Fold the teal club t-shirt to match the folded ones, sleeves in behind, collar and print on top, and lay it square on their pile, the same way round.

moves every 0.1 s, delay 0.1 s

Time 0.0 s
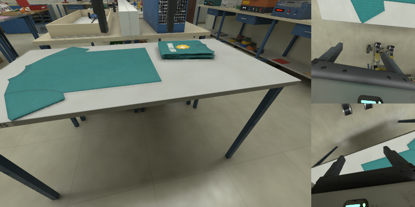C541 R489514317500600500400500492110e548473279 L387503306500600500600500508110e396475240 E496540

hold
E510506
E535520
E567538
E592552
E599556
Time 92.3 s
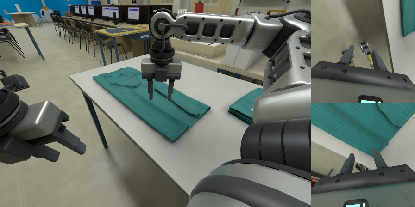C537 R503564341499600500600501493050e575518328 L454565290522595523597476508051e396505225 E457537

R523503514500512499500 L527502525509517499500
R523503514500511500500 L527503524509515500500
R523502514500511500500 L527503523510513500500e514505521
R523503513500511500500 L529504522510512500500
R523504512500511500500 L529504521510512500500
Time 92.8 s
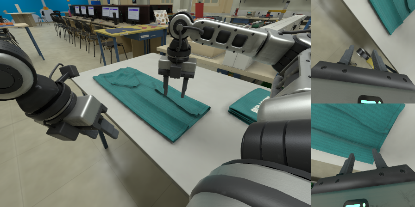C537 R515566348499600500596500474050e582525324 L467566303530591530595476478051e401509235 E457537

R523505512500510499500 L530504519510512501500
R523505512500510499500 L530504518510512501500
R522505511500510500500 L529505516509512500500
R520505509500510500500 L528505515509511500500e516506515
R518505508500510500500 L527505514509511501500
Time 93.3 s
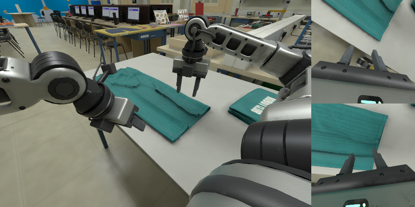C537 R527568355500600500589500455050e587533320 L483568313537585538587483453051e409514245 E457537

R518505508501510499500 L525506513509511501500
R516506507500509499500 L522506513508510500500
R514507506500508500500 L521506512507509500500
R512507505500507500500 L519506510506506500500
R511507504500505500500 L517507509504504500500
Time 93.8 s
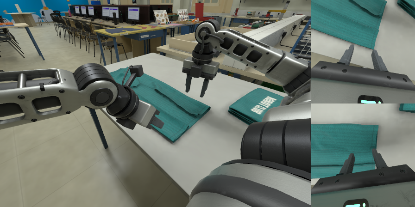C537 R536571359500600500580500440050e591538317 L497571320544579543576493435051e417519252 E457537

R510507504500504500500 L515508509503502500500
R510508504500504500500 L514508508503502500500
R508509503500504500500 L512508507502502500500e511504506
R507509502501504500500 L511509507502502500500e512502506
R507508502501504500500e504501495 L510508506502502500500e511504506
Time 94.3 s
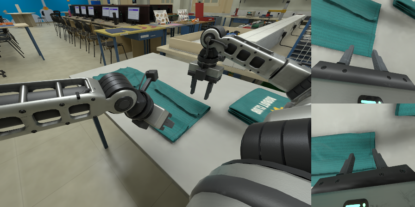C537 R542576361500600500575500433050e593541314 L505576325546577545572497431051e423522256 E457537

R506508502500503500500 L510508505502502500500e509506505
R505508502500502500500 L508508504e509506505
R504507501500502500500 L507507504502501501500e508505504
R503504500
L502501501
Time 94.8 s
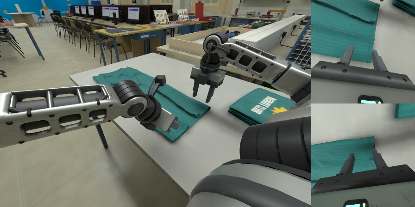C537 R545580362500600500571500429050e594542312 L510580328547575546570500429051e428525259 E457537

hold
L500500500
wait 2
R499500501 L499500501
hold
L499500501
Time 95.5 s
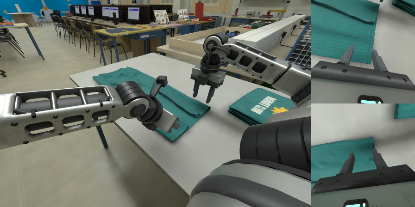C537 R545580362500600500570500429050e594542312 L510580328547575546570500429051e429525259 E457537

hold
hold
hold
R500502500500501500500 L500503500
R500506499 L500505499
R500509499 L501507499
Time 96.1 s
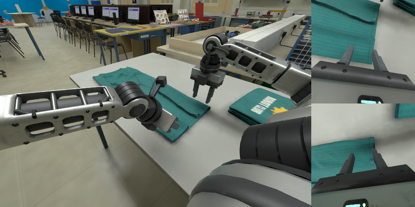C537 R545581362500600500570500428050e594542312 L510581328547575546570500429051e429525259 E457537

R500510499 L501509499
R500511499 L501510499
R500512499 L500510499
R500512498 L501510498
R500511499 L501509498
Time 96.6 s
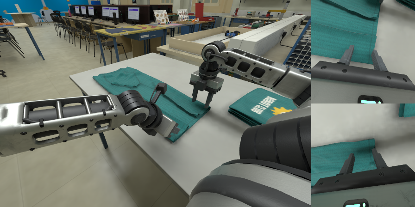C537 R545587362500600500570500428050e595543311 L510586328547575546570500429051e429528259 E457537

R500509499 L501507499
R500507499 L500506500
R500504499 L500504500499500499500
hold
L500500500500500500500
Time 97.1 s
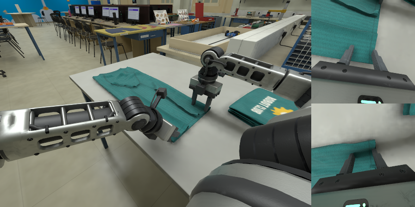C537 R545591361500600500570500428050e595543310 L511589327548575546570499429051e429530260 E457537

hold
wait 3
R500501501
R500502501 L500501500
R500503500 L501502501
R500503500
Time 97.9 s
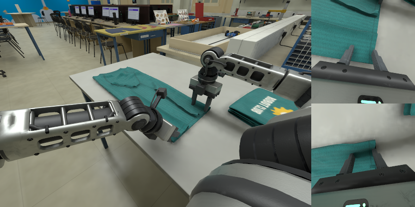C537 R545591361500600500570500428050e595543310 L511589327547575546570500429051e429530260 E457537

R500503500 L501501501
R500503500
R500504500 L501501500
L501502501
hold
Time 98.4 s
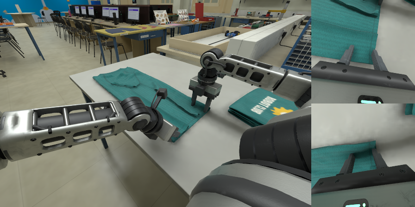C537 R545592361500600500570500428050e596543310 L511590328547575546570500429051e430531260 E457537

hold
hold
L501501501
L501502501
R500504500
L500501501
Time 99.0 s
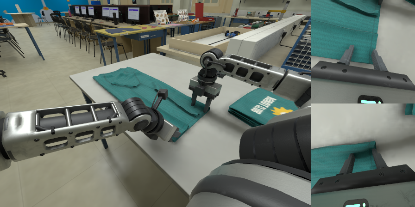C537 R545592361500600500570500428050e595543310 L512590328547575546570500429051e430531260 E457537

R500503500
L501502501
L501502501
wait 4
L500502501
R500504500
L501503501
hold
R500504500499500500500
hold
L501503501
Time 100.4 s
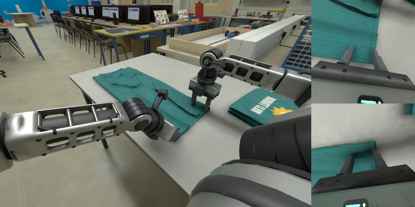C537 R545592362500600500570500428050e595543311 L512590329548575546570500429051e431532260 E457537

hold
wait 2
R501504500500500500493 L500503501500500500493
hold
R500504500500500500493 L500504501499500501493
hold
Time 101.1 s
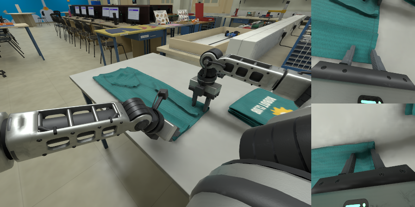C537 R545592362500600500570500428036e595543311 L512590329548575546570500428037e431532261 E457537

R500504500500500500493 L500504500500500500493
L500504500500500500500
R501504500499500500493 L500504500499500501493
hold
R501504500500501500493 L500504501500500501493
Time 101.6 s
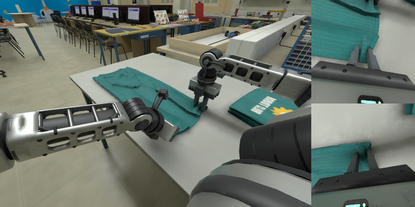C537 R545592362500600500570500428023e595543311 L512591329548575546570500428024e431532261 E457537

hold
R500504500500500500493 L500504501499500500493
hold
R501504499499500500496 L500504500500500501496
L500504500500500501500
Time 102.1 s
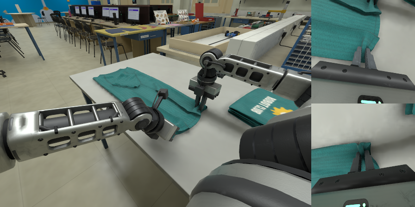C537 R545592362500600501570500428011e595543311 L512591329548575546570499428012e431532261 E457537

R501505499499500500497 L501504500499500501497
hold
R501504500
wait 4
L501505500
hold
hold
L500504500
hold
L501505500
hold
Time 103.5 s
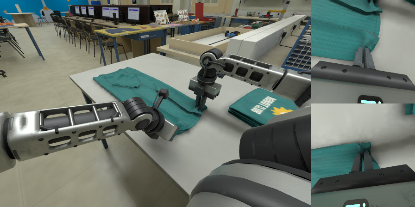C537 R545592362500600500570500428007e595542311 L512591329547575546570500429006e431532261 E457537

hold
hold
L500504500
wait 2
R500499499500500500500 L500500500
R500494499 L499495500
R499489500 L498489500
R497485501 L497485501
R496482502 L496483502
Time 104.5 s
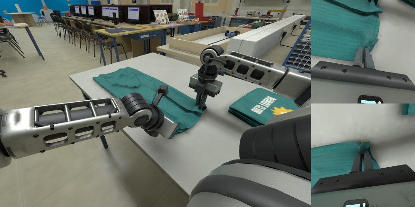C537 R544588361500600500570500428007e595542310 L511587329547575546570500428006e430531260 E457537

R495480503 L496480503
R494478504 L495477504501500499500
R493476505501499499500 L493475505
R491474506 L491474507501500499500e495489497
R490473507501500499500 L490473508501500499500e494489496
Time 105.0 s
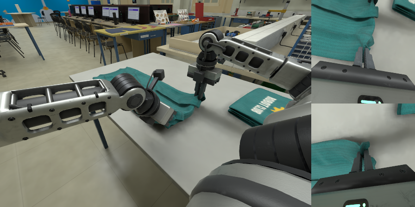C537 R541577363501600501570500429007e593539314 L508575331548575546570500429006e428526259 E457537

R490473508 L489473509501500499500e495492497
R489475508501500499500 L489475509501500499500e496493497
R489477509501500499500 L489477509501500499500
R489478509501500499500 L489478509502500499500
R489480508 L489480509502500498500
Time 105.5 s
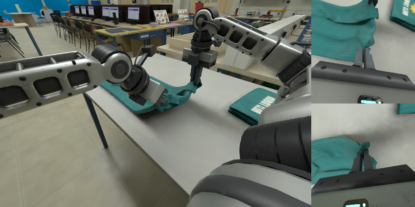C537 R535561368503600503570500429007e585530322 L502560336549572548570500429006e425521257 E457537

R489482508501500499500 L489482508
R490484508 L490484508501500499500
R491486508 L491486508501500499500
R491488507 L492488507501500499500
R492490506501500500500e492488504 L493491505501500499500
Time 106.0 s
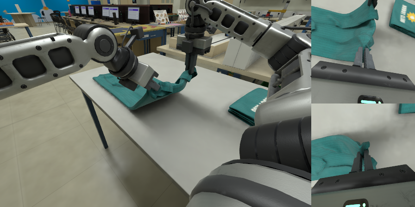C537 R530553372504600503570500429007e580524326 L497552340551571549570500429006e424521257 E457537

L496494503
R499498501
hold
hold
hold
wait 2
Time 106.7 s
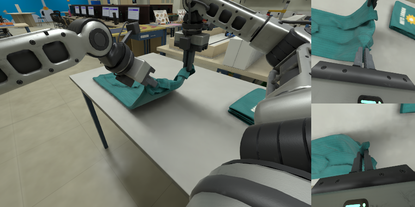C537 R528552373504600504570500429007e578521327 L495551341551570550570500429006e424521256 E457537

L501501500
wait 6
R500499500 L499499500
R498495503500500499500 L497495502
R495489506 L495489504
R492485508501500498500 L493485507501500499500
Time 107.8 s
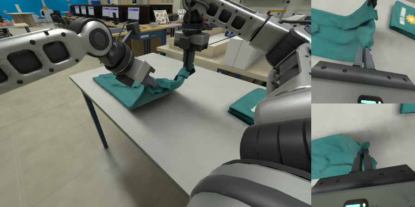C537 R528550374504600504570500429007e576520328 L495549342551570550570500429006e425520257 E457537

R491482509502500498500 L491483509502500499500
R490481511502500498500 L489483510502500499500
R490482512502500498500 L489482510501500499500
R490484512503500499500 L489483511501500498500
R490485511505500500500 L489485511
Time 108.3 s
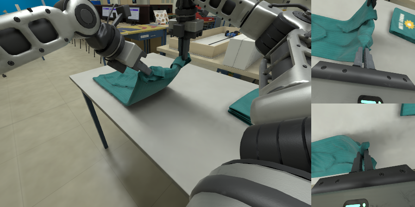C537 R523542379508599507570499429007e569514330 L490541346552568552570500429006e426519257 E457537

R491488510505500501500 L490488510501500499500
R493491508503500501500 L492490509
R496495504 L495495505501500500500
R498499501501500500500
R500500500
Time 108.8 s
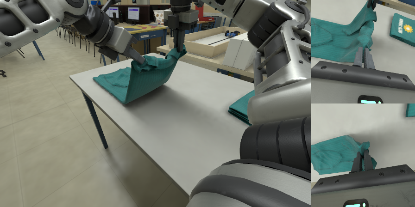C537 R519536384507599513570504429007e564510331 L486535351554566552570500428006e429518258 E457537

hold
hold
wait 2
B504500500
B512500500
B524500500
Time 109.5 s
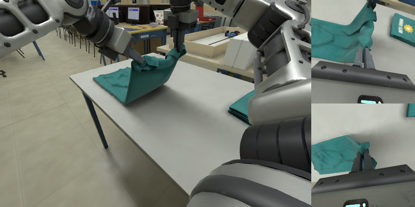C537 R519536384507599513570505429007e563510332 L485535351553566553570500429006e428518259 E457537

B536500500
B546500499
B554500499
L500500501 B559500499
B563500500
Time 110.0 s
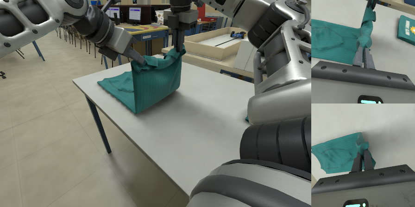C537 R519536384507599513570505429007e564510331 L485535351553566553570500429006e429518258 E457537

B565500500
B564500499
B560500499
B555500500
B548500500
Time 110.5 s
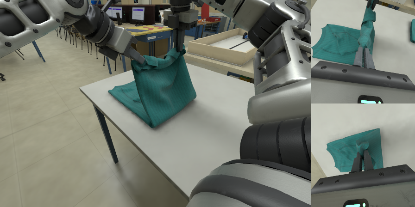C538 R519536384507599513570505429007e564510331 L486535351554566553570500429006e429518258 E457537

B539500500
B528500499
B517500499
hold
hold
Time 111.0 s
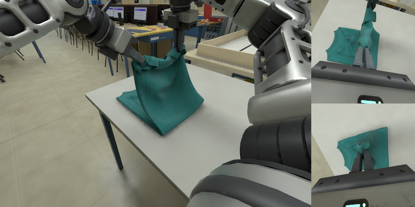C538 R519536384507599513570504429007e564510331 L486535351554566552570500428006e429518258 E457537

hold
hold
hold
hold
hold
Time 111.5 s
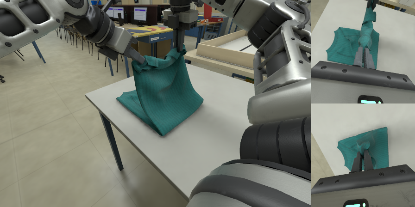C537 R519536384507599513570505429007e564510331 L486535351554566553570500429006e429518258 E457537

L500500500
hold
R501500499 L501500499
R502500497 L502500498 B502500500
R504500496 L504500496 B505500500
R505500495 L505500494 B508500500
R506500493 L506500493 B510500500
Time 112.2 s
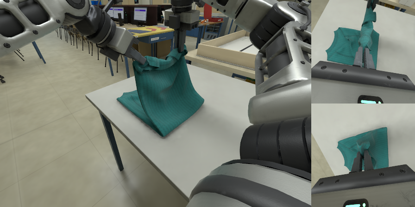C537 R520536382507599513570505429007e565511331 L487535350553566553570500429006e429518258 E457537

R508499491 L508500492 B512500500
R509500491 L509500491 B513500500
R509500490 L509500490 B514500500
R510500489 L510500489 B515500500
R511500489 L511500488 B515500500
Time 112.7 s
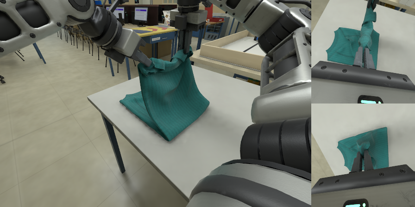C537 R525536377507599513570505429007e571513329 L492535345553566553570500429006e426517256 E457537

R511500489e512501493 L510500489 B515500500
R510499489e512498492 L510499489 B515500500
R509499490e511498492 L510500489 B515500500
R509501491e510500493 L509501490 B513500500
R508501491e510501493 L508500492 B512500500
